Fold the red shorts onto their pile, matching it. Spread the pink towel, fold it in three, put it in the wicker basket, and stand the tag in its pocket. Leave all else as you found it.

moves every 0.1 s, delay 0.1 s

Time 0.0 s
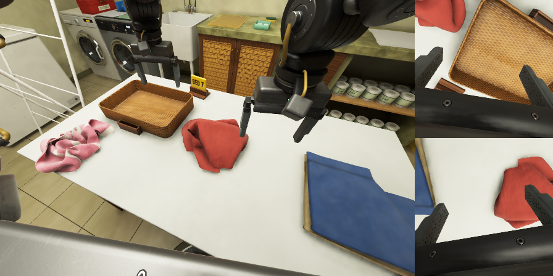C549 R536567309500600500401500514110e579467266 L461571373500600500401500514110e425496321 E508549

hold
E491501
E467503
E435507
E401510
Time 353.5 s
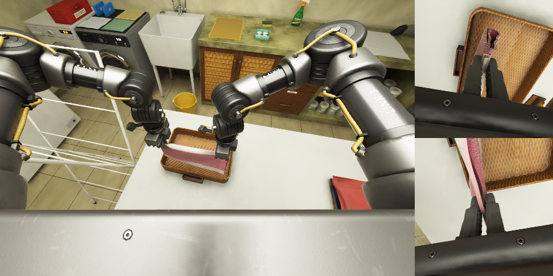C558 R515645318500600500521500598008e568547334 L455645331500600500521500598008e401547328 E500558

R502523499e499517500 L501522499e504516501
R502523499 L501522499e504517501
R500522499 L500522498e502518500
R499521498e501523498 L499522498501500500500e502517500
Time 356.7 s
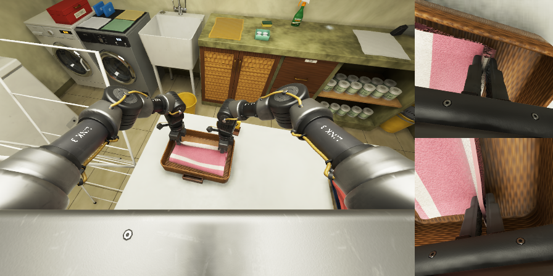C558 R521691348497599487520514597008e560581328 L461691361498599487520513597008e438583328 E500558

hold
hold
hold
hold
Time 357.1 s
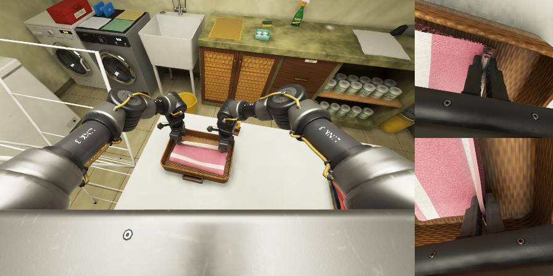C558 R522692349497599487520514597008e559582328 L461692362497599487520513597008e440584328 E500558

R500500500500500500511 L500501501499500500510
hold
hold
L500500499
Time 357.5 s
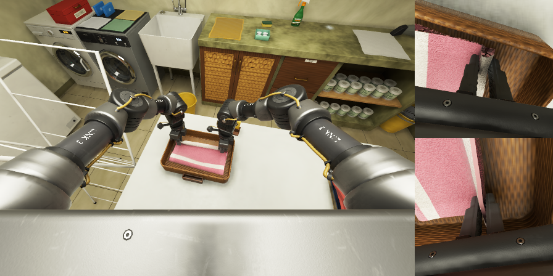C558 R522692349497599487520514597008e559582328 L461692362497599486520514597018e441584327 E500558

hold
hold
hold
hold
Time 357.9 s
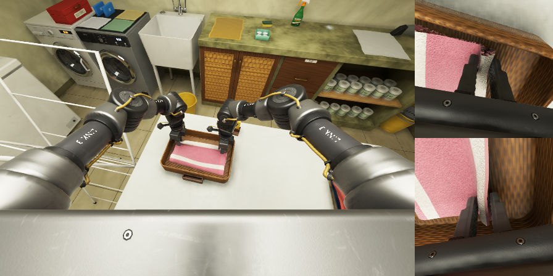C558 R522692349497599487520514597019e560582328 L461692362497599486520514597018e441584327 E500558

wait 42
R500500500500500500518 L500500500501500500519
hold
L500500500500500500500
hold
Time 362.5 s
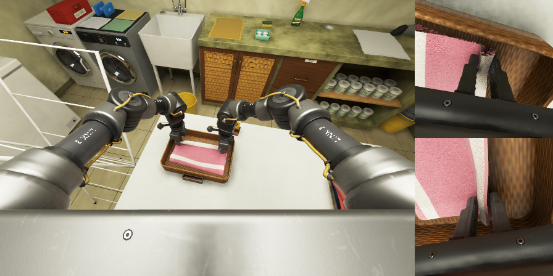C558 R522692349497599487520514597025e559582328 L461692362497599487521513597020e440584327 E500558

R500500500500500500518 L500500500500500500521
hold
hold
hold
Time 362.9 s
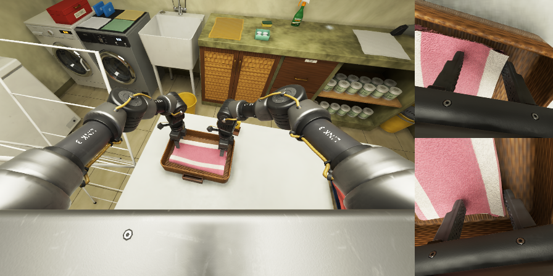C558 R522692349497599487520514597055e559582328 L461692362497599487520514597055e440584327 E500558

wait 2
R501497502501500500500 L500497502502500500500
R501494504503500499500 L500495504504500500500
R501493506505500499500 L501493506505500499500
R501493506505500499500 L502493506505500499500
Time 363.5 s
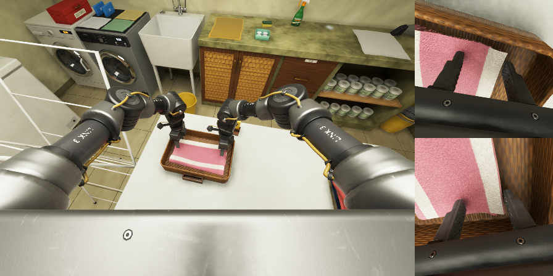C558 R522691350497599488520512597055e560581328 L461691363497599489520511597055e438583328 E500558

R502493506505500499500 L501493506505500499500
R502491506505500499500 L501491506505500499500
R501485504505500499500 L501484505504500499500
R500477503504500499500 L501476503504500499500
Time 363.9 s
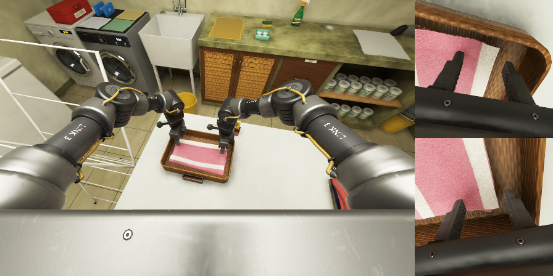C558 R522689352499600494520506598055e562579329 L461689365499600495521505598055e433580329 E500558

R500472501503500499500 L500472501503500499500
R500470501503500499500 L500471500503500499500
R500471500503500499500 L500471501503500499500
R500473501503500500500 L501473501503500499500
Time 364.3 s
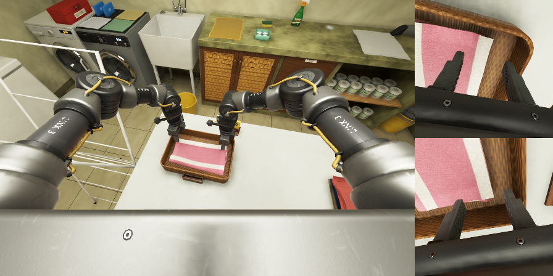C558 R523678353500600500520500598055e566571331 L461678366500600501521499598055e426572331 E500558

R501482501502500500500 L500482501
hold
hold
hold
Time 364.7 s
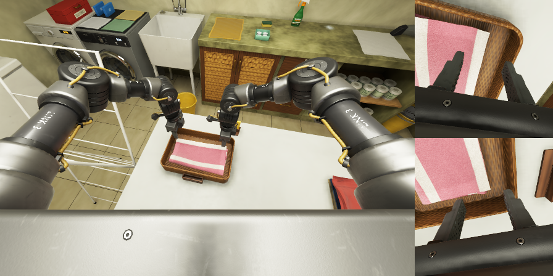C558 R523671353500600504520496598055e568565332 L462671366501600504521496598055e422567332 E500558

hold
hold
L500500499
L500500498
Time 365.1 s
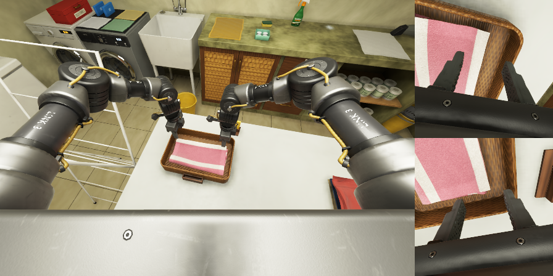C558 R523671353501600503520497598055e568566332 L462671366501600503521497598055e422567331 E500558

hold
hold
hold
R505493507504502499500 L494496494501500503500
R509487514507503499500 L488492487501500506500
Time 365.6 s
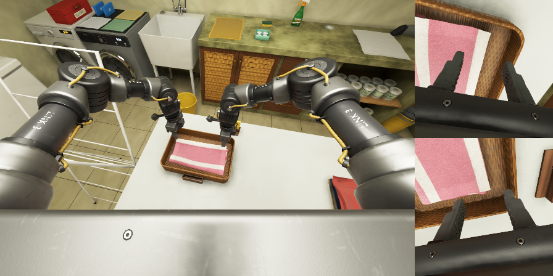C558 R523671353500600503520497598055e568566332 L462671366501600503521497598055e421567331 E500558

R512482518510503499500 L484489483501500508500
R513482518510503499503 L483488482501500508500
R513482518510503499500 L484488483500500508500e496487501
R513483519509503499500 L484489483500500508500e497487501
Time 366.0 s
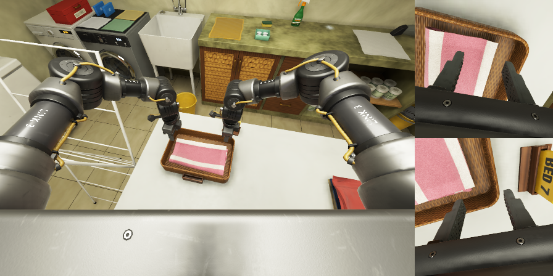C558 R527665359502599515524485596055e572561333 L456667360492600505521497598055e418564332 E500558

R513482519510503499500 L484489483500500508500e498488501
R513483518510503498500 L483490482501500508500
R513482518510503498500 L483489483501500508500
R512482518509503498500 L483489483500500508500
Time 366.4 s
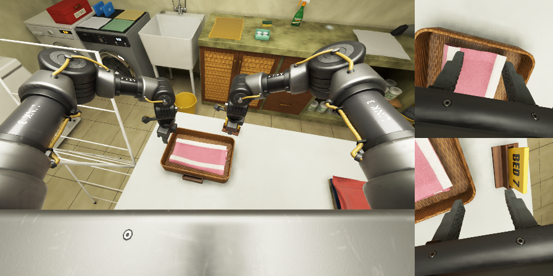C558 R532658367505596528528472592058e576556333 L450663353482598506521498598055e417559332 E500558

R513482519510503499503 L483489483500499508500
R512483517509503499500 L485489484500499507500
R509489511506502499500 L490493489500500505500
hold
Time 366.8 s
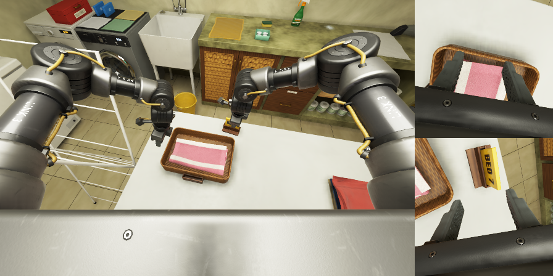C558 R537651374508592539531460586061e580552333 L443659347472596506521500598055e416557332 E500558

hold
hold
hold
hold
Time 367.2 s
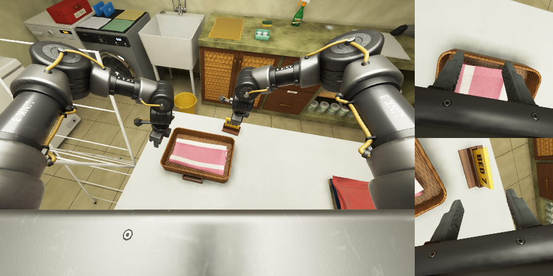C558 R538650375509591541531458585061e580551332 L442658346470595506521500598055e416556332 E500558

L506509497499500496489
L512518494499500491478
L515524492498500489500
L515524493498500488484
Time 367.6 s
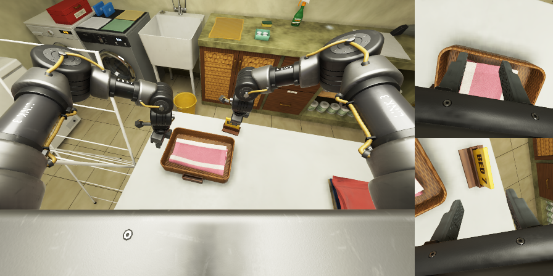C558 R538650375509591541531458585061e579551333 L444661345475597505521500598039e414559331 E500558

L515525492498500488500
R500500500 L516524492498500488489
L516523492498500489500
L515523493498500490500e492517494
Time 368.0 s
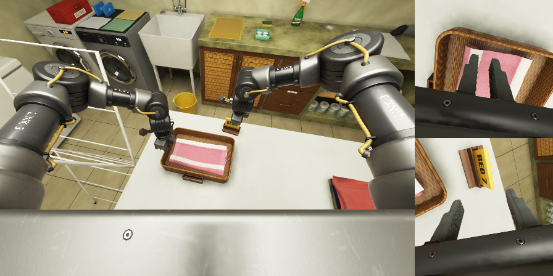C558 R538650375509591541531458585061e580551332 L450670342488599503521500598017e410566329 E500558

L509522495498500493500e496515495
L504519497e499514496
L500517498e501512497
L500517498e503512498
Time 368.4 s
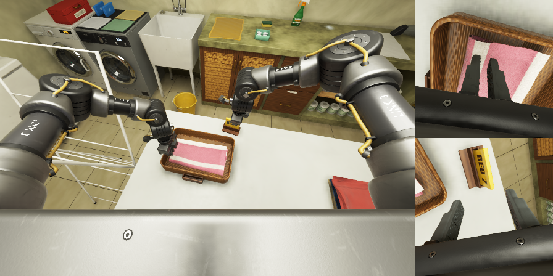C558 R538650375509591541531458585061e580551333 L454680340500600500521500598012e408573327 E500558

L500517499e504511498
L501517499e505511498
L500517498
L500516498
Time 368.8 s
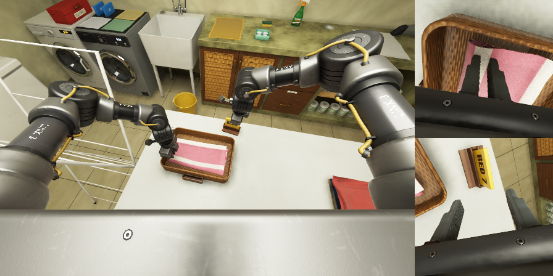C558 R538650375509591541531458585061e580551333 L454687339500600500521500598012e409578326 E500558

L500512497
L499506496
L499503495
L498503494
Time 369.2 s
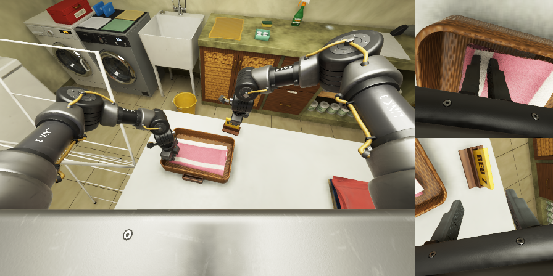C558 R538650375509591541531458585061e580551333 L454691338500600500521500598012e410581325 E500558

L499503494
L499502494
L500502495
L499502495
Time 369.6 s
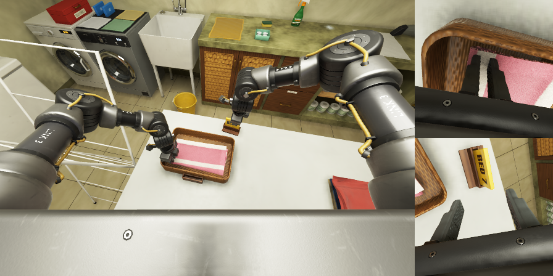C558 R538650375509591541531458585061e580551333 L454693336500600500521500598012e409582325 E500558

hold
hold
L500500500
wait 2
L500492500
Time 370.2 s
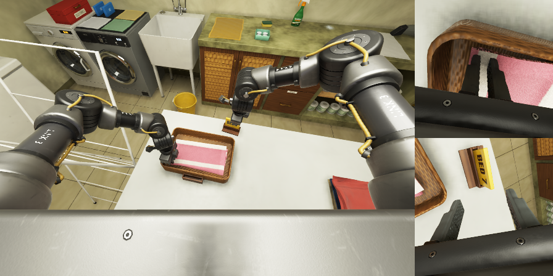C558 R538650375509591541531458585061e580551333 L453693335500600500521500598012e409583324 E500558

L500484500
L500479500
L500480499
L500480500
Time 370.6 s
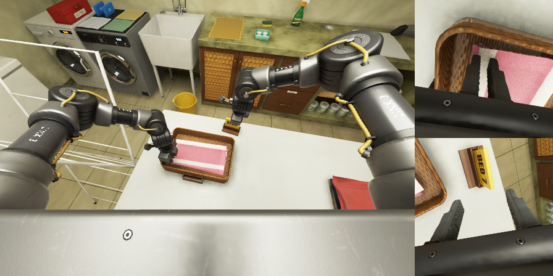C558 R538650375509591541531458585061e580551333 L453687335500600500521500598012e407579325 E500558

L499479500500500500516
L495477504501500502500e498480505
L490476508501500505531
L487475510501500507500
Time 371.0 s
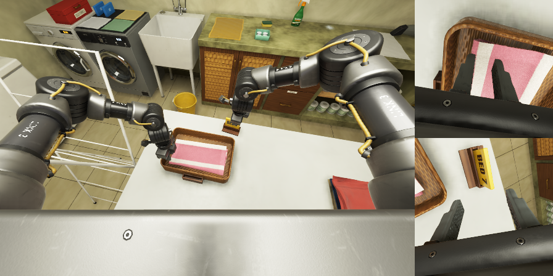C558 R538650375509591541531458585061e580551333 L452679335498600501521499598032e405573326 E500558

L486474510501500508519
L486474510501500507500
L486475510501500507518
L486475510502500507500
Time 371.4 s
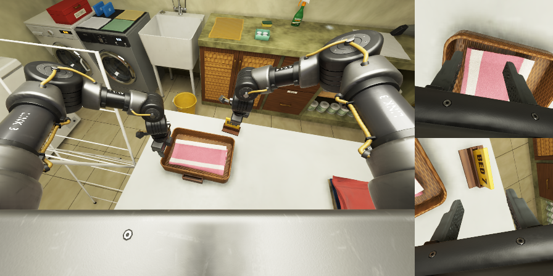C558 R538650375509591541531458585061e579551332 L447669340489599502521500598065e406565328 E500558

L487474510502500508518
L487474510501500508500
L488476510501500507500
L491484507
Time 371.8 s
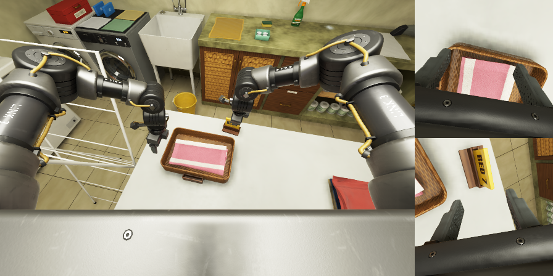C558 R538650375509591541531458585061e580551333 L442659344479598504521500598090e408557330 E500558

hold
hold
hold
hold
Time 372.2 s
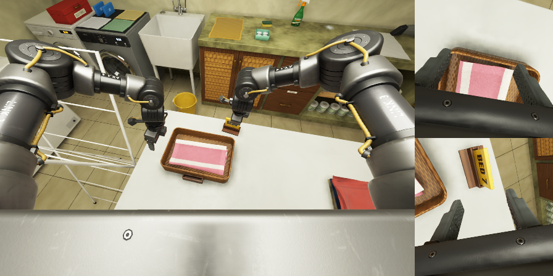C558 R538650375509591541531458585061e580551333 L440656345477597505521500598090e408554330 E500558

R501505505497500503496 L496494492499500497500
R501511510494500507492 L491487484499500493500
R502514513492500508500 L487483480498500491500e461485486
R501514512492499508496 L486483479498500491500
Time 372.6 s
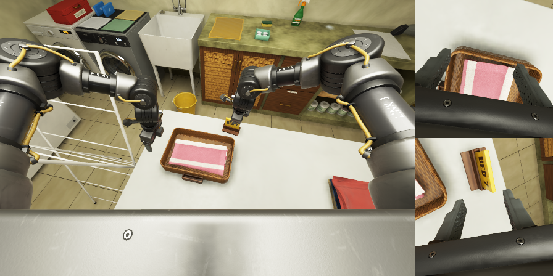C558 R538653377504593536533465587053e581553332 L438653341482598504521500598090e402553328 E500558

R500514512492499508500 L487483479498500491500
R501514513492499509497 L488483479498500491500
R502514513492499509500 L488483480498500490500
R502514513492499509497 L488484480498500490500
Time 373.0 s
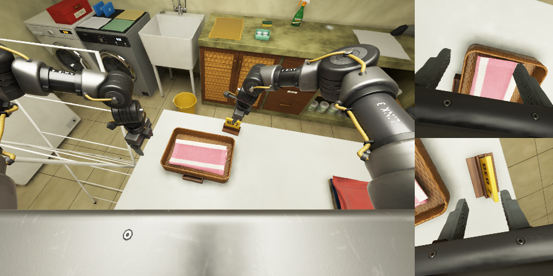C558 R538658382493596526535479591047e583558332 L433646333494600502521499598090e388548321 E500558

R501514512492499508500 L487484480497500491500
R501513512492499508496 L487483480497500491500
R501514513492499508500 L487483479498500491500
R502513512493500508500 L489484480498500491500
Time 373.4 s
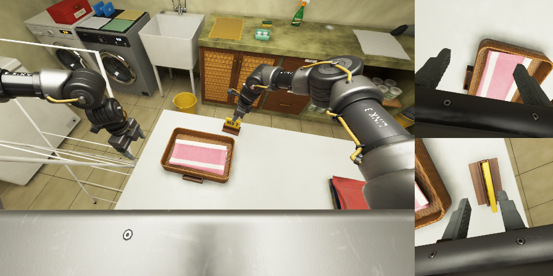C558 R539664387482597514536493593040e581564331 L428639325507600499521500598090e373545310 E500558

R500508507496500505500 L493489487
hold
hold
L501500501500500500500
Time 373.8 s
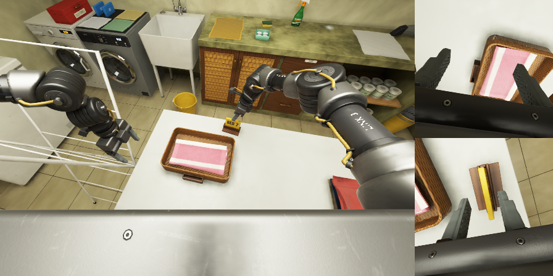C558 R539667390476597509536500593040e575569331 L425636321513599497521500598090e365544302 E500558

hold
hold
R500499500500500500500
R500499500 L498500500
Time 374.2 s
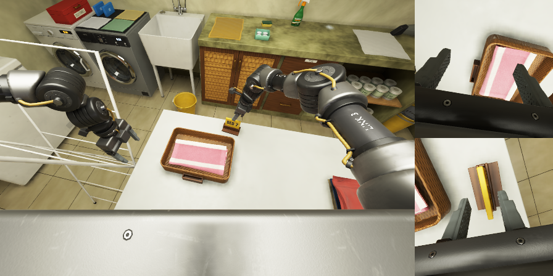C558 R539667390476597509536500593040e575569331 L425636321513599497521500598090e364544302 E500558

hold
hold
hold
R500508500500500500495
R501516500500501500490
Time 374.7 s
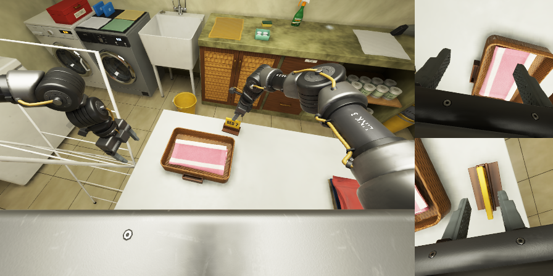C558 R539667390476597509536500593040e575569331 L425636321513599497521500598090e364544301 E500558

R501522499
R501521500500501500500
R501517500
R500512500
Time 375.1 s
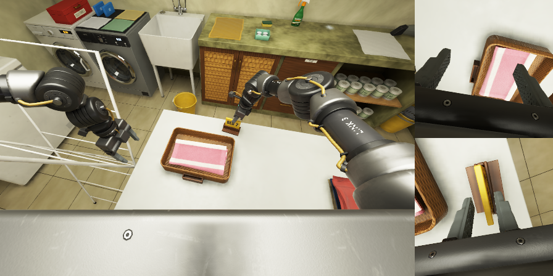C558 R539674390476597509537500593030e571575330 L425636321513599497521500598090e364544301 E500558

R500509500
R500509500
R500506500
hold
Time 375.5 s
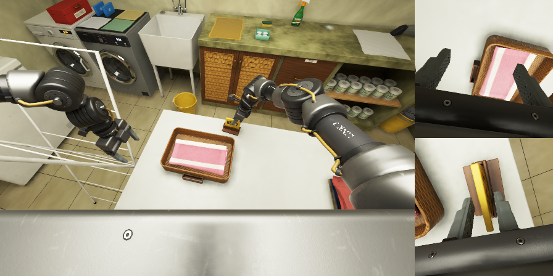C558 R540678390476597509537500593030e568579329 L425636321513599497521500598090e364544301 E500558

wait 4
R501500500
hold
hold
hold
R500500500500500500495
hold
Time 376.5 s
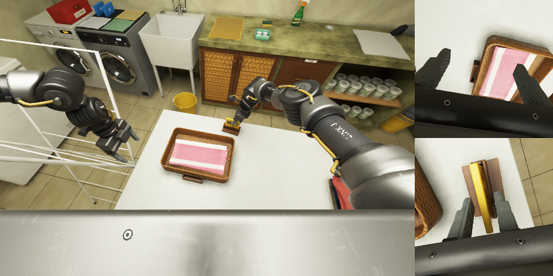C558 R540679390476597510537500593030e568579329 L425636321513599497521500598090e364544301 E500558

R500500500500500500495
R500500500500500500495
hold
R500500500500500500495
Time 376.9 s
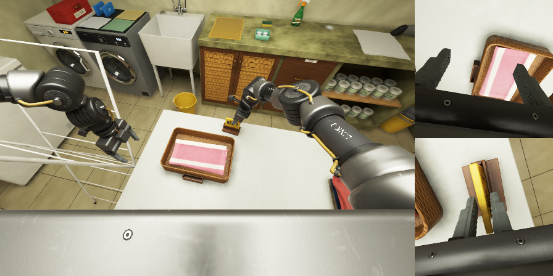C558 R540679390476597510537500593020e568579329 L425636321513599497521500598090e364544301 E500558

hold
R500500500500500500495
hold
R500500499500500500497
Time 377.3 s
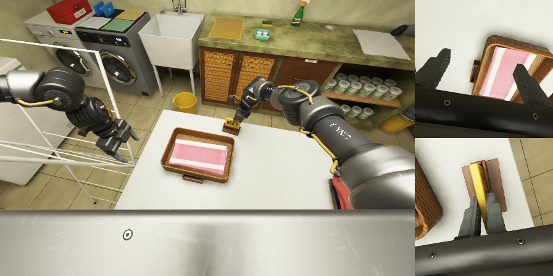C558 R540679390476597510537500593010e567579329 L425636321513599497521500598090e364544301 E500558

hold
hold
R501500500
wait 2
R500500500
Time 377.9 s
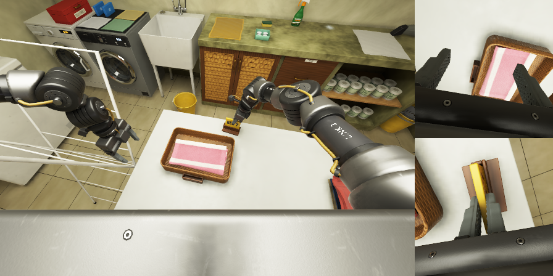C558 R540679390476597509537500593010e568579329 L425636321513599497521500598090e364544301 E500558

hold
R500499500
R500494500
R500487500
R500477500
R500468499
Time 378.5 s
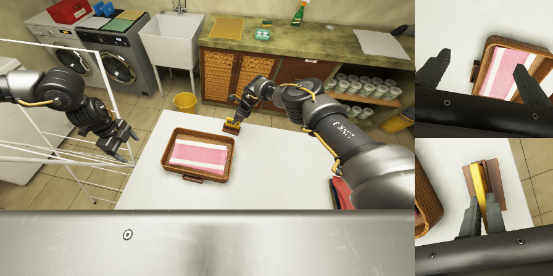C558 R540677390476597510537500593010e569577329 L425636321513599497521500598090e364544301 E500558

R500461497
R498459495
R494466490
R490476486
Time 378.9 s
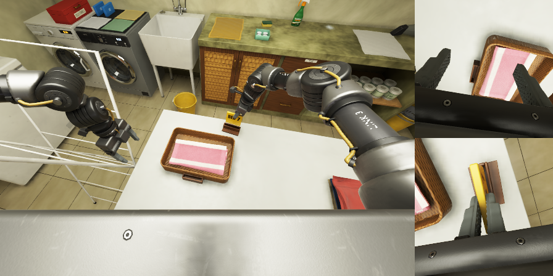C558 R539663389476597510537500593010e578566331 L425636321513599497521500598090e364544301 E500558

R487483483
R486485481
R481490475
R477495467500498500500
